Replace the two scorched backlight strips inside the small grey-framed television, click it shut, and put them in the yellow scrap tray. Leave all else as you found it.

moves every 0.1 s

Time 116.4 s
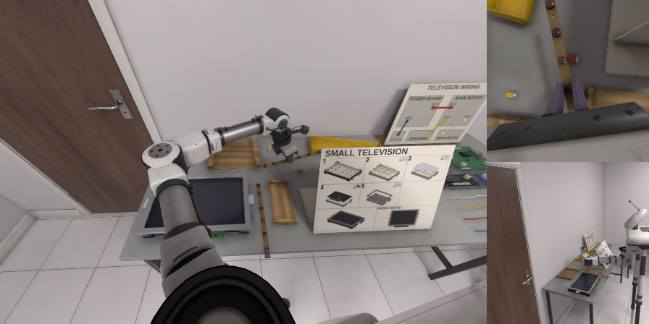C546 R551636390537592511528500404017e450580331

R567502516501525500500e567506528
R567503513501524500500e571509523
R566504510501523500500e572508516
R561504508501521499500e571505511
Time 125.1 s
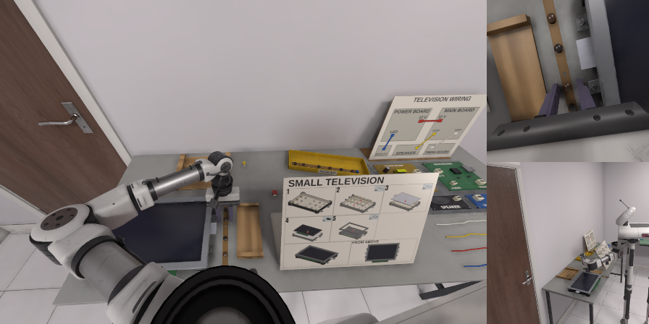C546 R481657332501594467400500496032e413589293

hold
R500501500500500500468
hold
hold
hold
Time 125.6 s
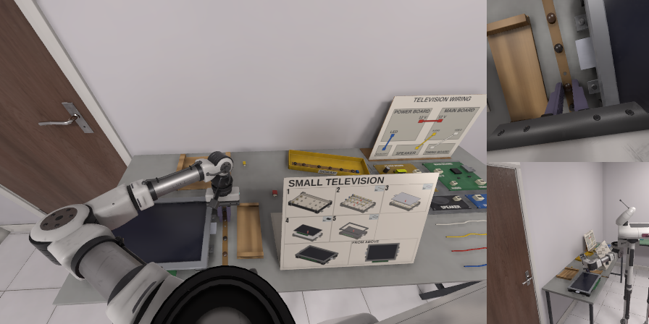C546 R481657332501594467400500496017e413589292

hold
hold
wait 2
R500494501
R499485504
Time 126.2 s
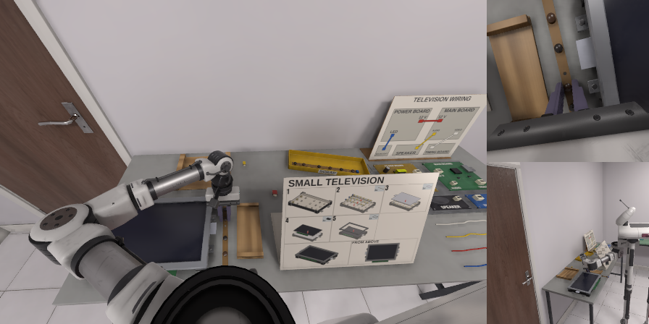C546 R481656332501594467400500496017e413589292

R499474510
R499468514
R499471514499500500500
R499478511e502486506
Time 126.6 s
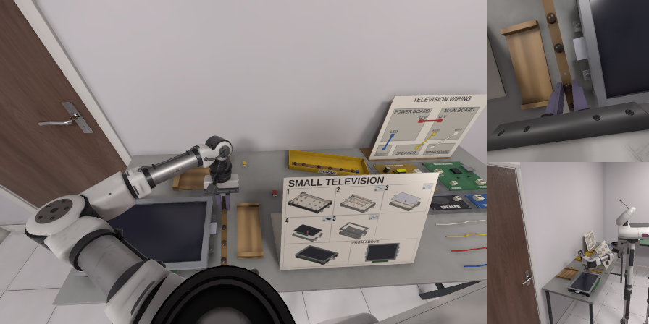C546 R481645338501594466400500496017e414584295

R500487506
hold
R500500500
hold
hold
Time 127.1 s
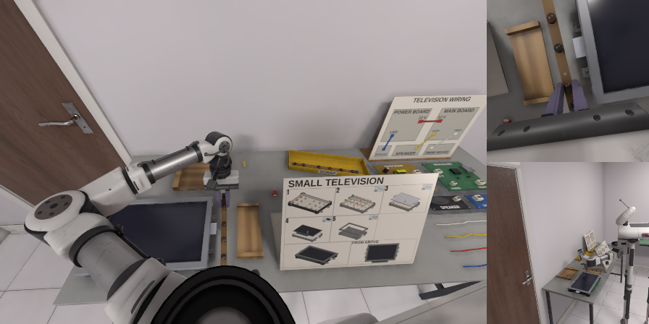C546 R481643339501594466400500496017e414582296

R502499512500497500500
R504498526500494500500
R506497542500490500500
R508496551500487500500e520499530
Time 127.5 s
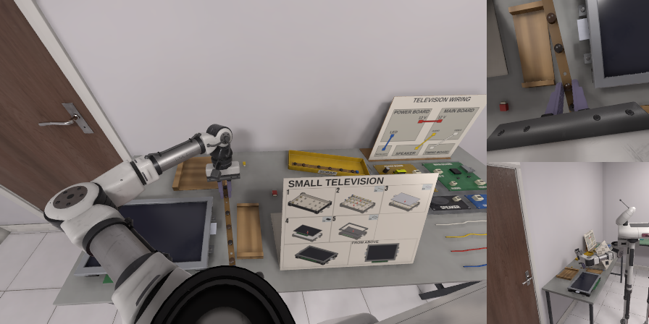C546 R483642350505594466401500486017e418583301

R511495557500485500500e524497533
R514495557501484500500e526498532
R519496553501482499500e527500531
R523497549501480499500e528501529
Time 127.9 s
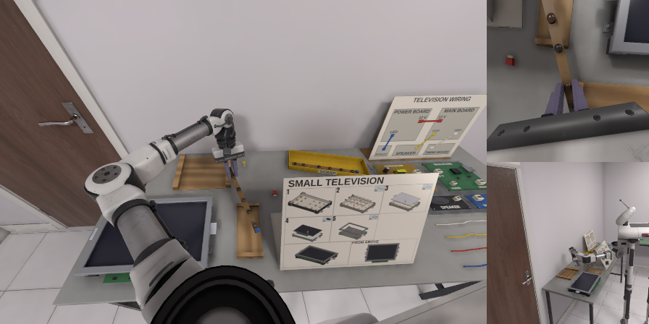C546 R489639372513594468407500463017e428580315

R528499543501479499500e526504524
R532497539501478498500e525502521
R537499533502478498500e523502518
R540500530502478498500e522502516
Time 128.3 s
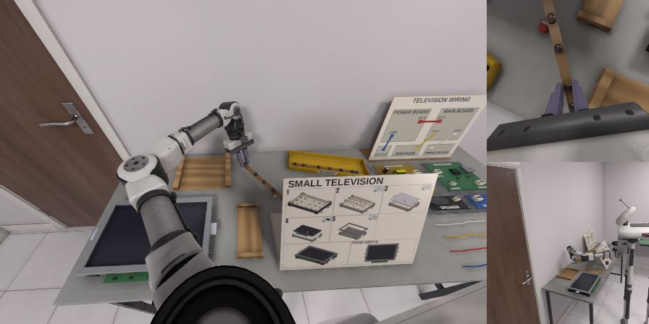C546 R503640387523594475422503437017e439583324

R544499526502479498500e523501517
R547498522502480498500e521501513
R550499518503481498500e522501514
R552499517503481498500e522501512
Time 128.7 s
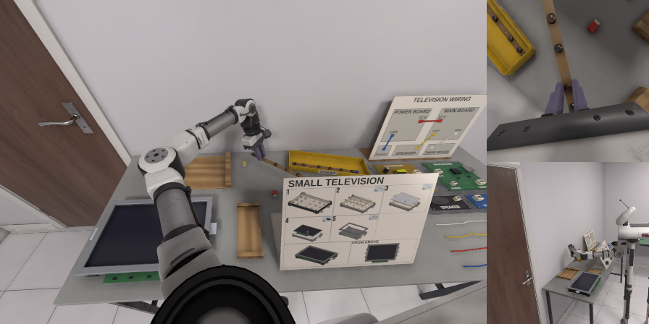C546 R522639396531594486443507418017e448583330

R553501515503482498500e524500513
R555499516503484498500e529499514
R556500515502486498500e534498515
R558500516502487499500
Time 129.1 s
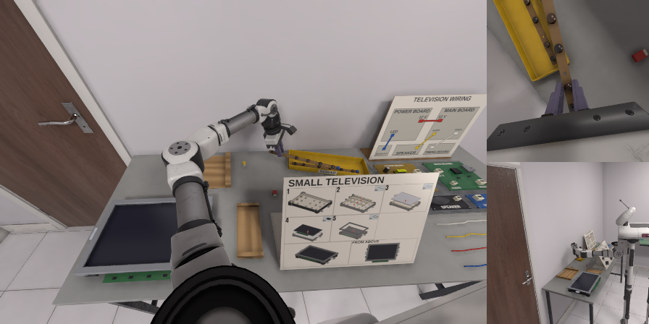C546 R544639402535594496462510408017e460582336

R558501516502488499500
R559501516502489499500e548499513
R557504516502490499500e548499509
R552507515502492499500e547501506
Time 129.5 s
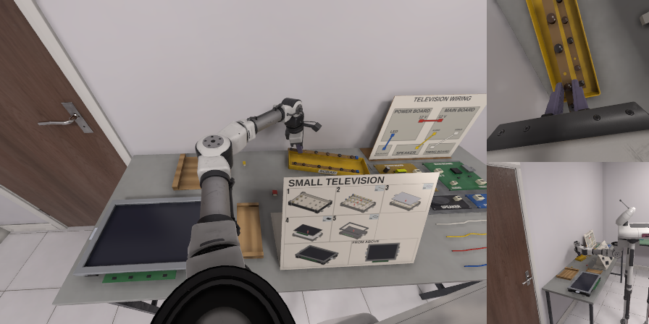C546 R567640408536593504476513404017e479582341

R535515510501494500500
R517519505501497500500
R504515502
hold
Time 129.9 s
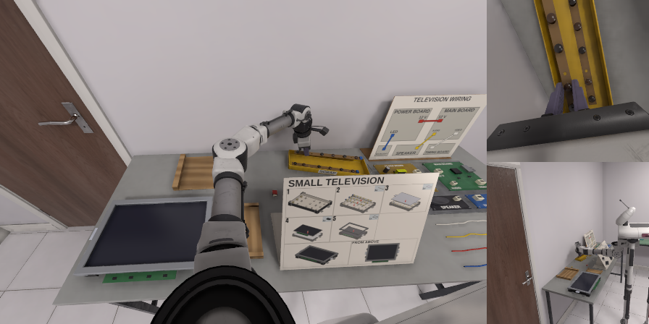C546 R574646410536593506480514403017e489585342

hold
hold
R500508500
R500517500
R500522500
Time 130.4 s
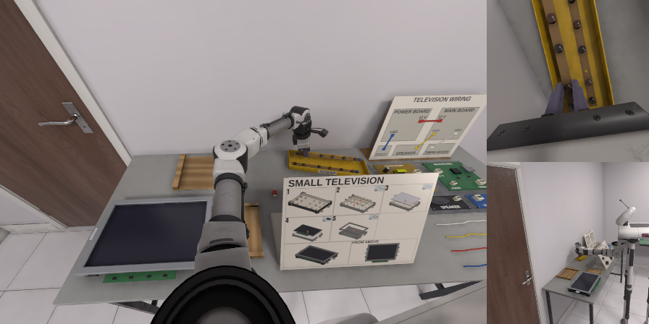C546 R574649410536593506480514403017e490587342

R500520500
R500515500
R500510500
R500505500
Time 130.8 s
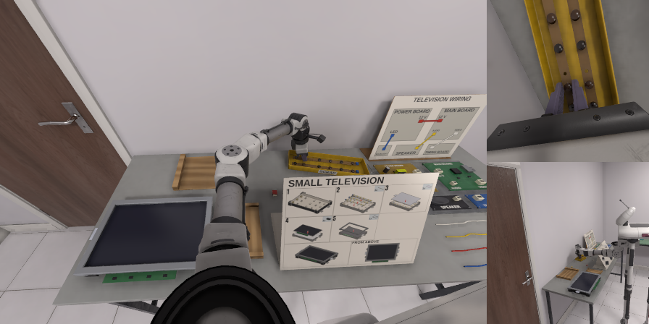C546 R574655410536593506480514403017e490591341

R500502500
hold
hold
R500500500500500500511
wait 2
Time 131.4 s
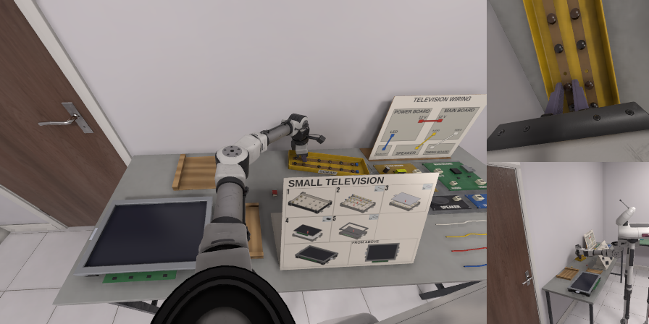C546 R574656410536593506480514403025e490591341

hold
hold
R500501500
R499495500
R498485499e496488502
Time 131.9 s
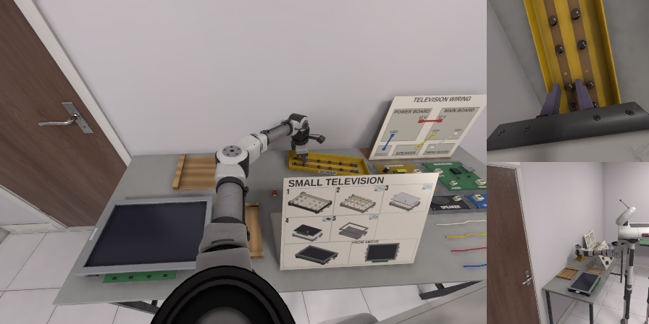C546 R574655410536593506480514403028e490591341

R497472499
R495463498
R490461493500502500540
R482462486500504500540
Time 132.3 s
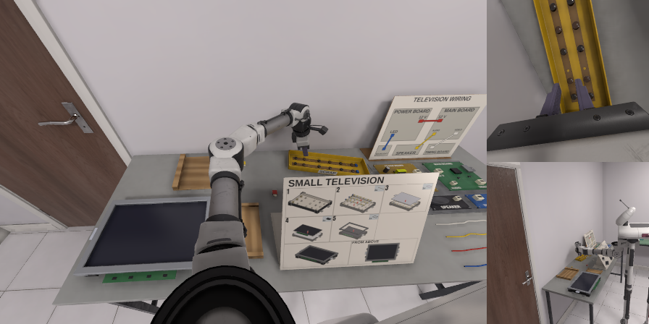C546 R572642409536593506479514403028e486584342

R474467478500507500540e461482495
R468470472500508500540e454483491
R466474468500509500530
R466475468499510500500
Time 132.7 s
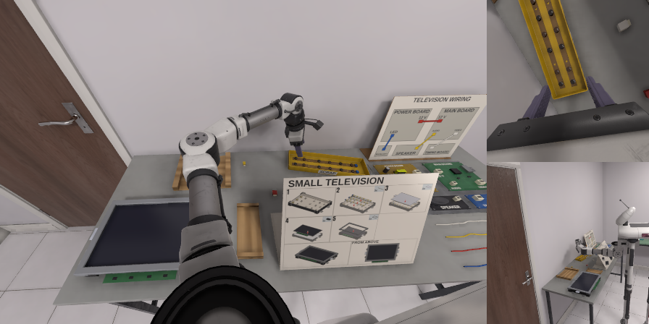C546 R560630399536593503470515406068e468578339

R471480472499509500500e466490488
R478484479499507500500
R486491487
R494496494
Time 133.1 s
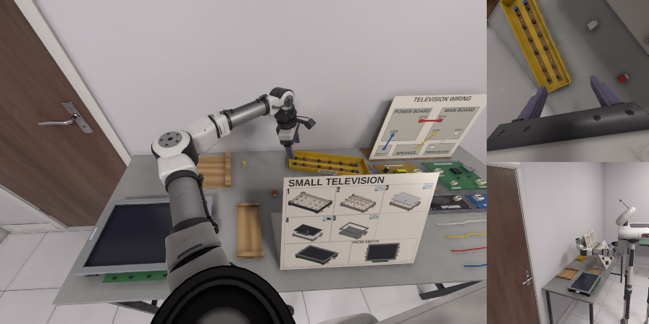C546 R550623390537593499461515409081e457574335

hold
R501500500500501500500
hold
hold
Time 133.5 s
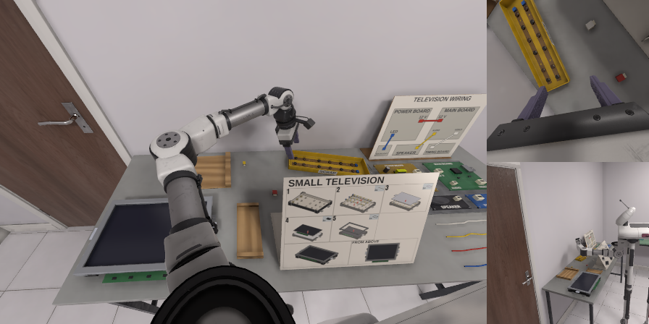C546 R550623389536593499460514409081e457574334

hold
hold
hold
hold
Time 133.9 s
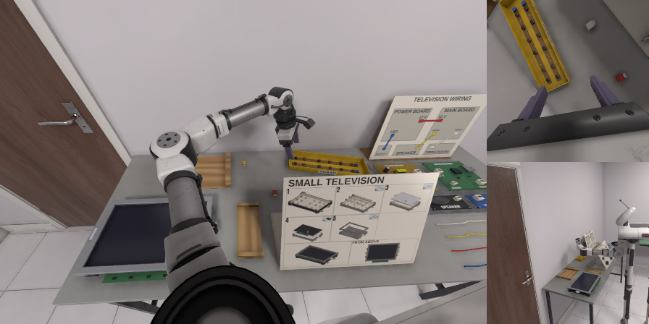C546 R550623389536593499460514409081e457574334

hold
hold
hold
hold
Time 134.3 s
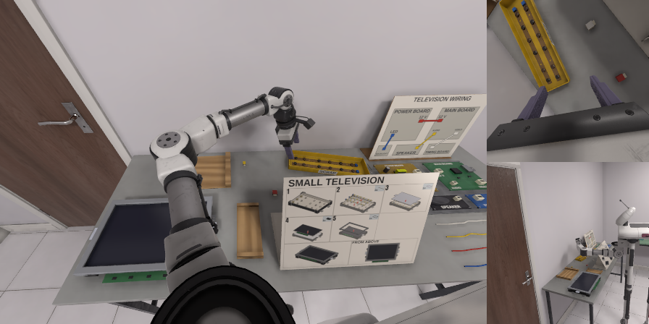C546 R550623389536593499460514409081e457574334

done
